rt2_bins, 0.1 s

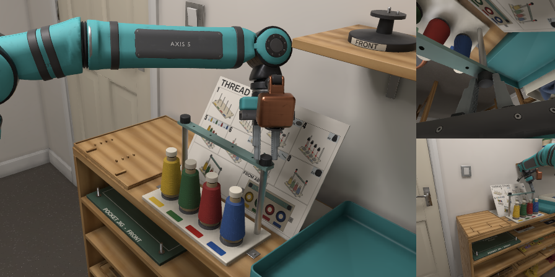R 510 -564 221, -36 -24 -90, 56 -83 0, 26. Camera -221 -841 648, 77 44 -46, 52 -86 4

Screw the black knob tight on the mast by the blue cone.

0 128 128 128 128 128 128 160
